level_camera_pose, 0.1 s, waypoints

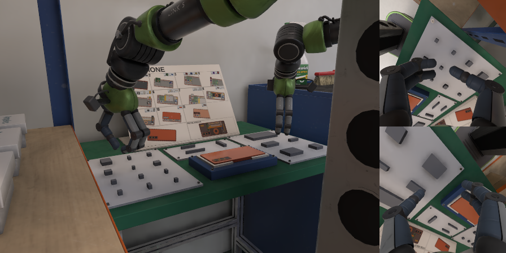R 262 185 776, -2 100 -4, -23 -4 -97, 72, tips 0 -45 146, 12 44 147, -12 44 147. L -150 186 572, 0 100 0, -84 0 55, 22, tips 0 20 130, 12 -19 131, -12 -19 131. Base. Camera 271, 0 23 97, 100 2 0
R566546444498600496477496403072t500500500i500500500m500500500 L463546393500600500416500555022t500500500i500500500m500500500 B500500500

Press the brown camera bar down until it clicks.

R589546458500600500495500400073t500499500 L462546393500600500416500555022t500501500 B501500500
